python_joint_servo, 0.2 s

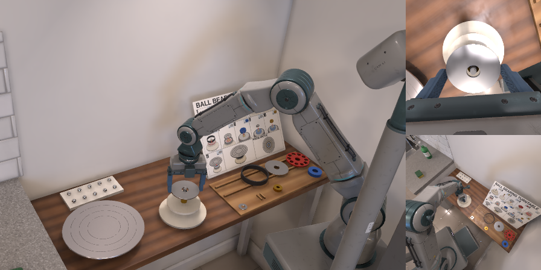R joints -48 38 -3 98 2 44 53, 436 381 114, 1 0 -100, -16 -99 0, 95. Torso joints 536. Base. Camera -618 807 1060, 77 -34 -54, -34 -93 10
arm.servo_j([-0.830, 0.662, -0.051, 1.711, 0.038, 0.764, 0.925])
arm.gripper.move(0.095)
torso.move(0.536)
base.move(0.000, 0.000, 0.000)

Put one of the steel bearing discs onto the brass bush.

arm.servo_j([-0.828, 0.678, -0.050, 1.711, 0.039, 0.747, 0.923])
arm.gripper.move(0.089)
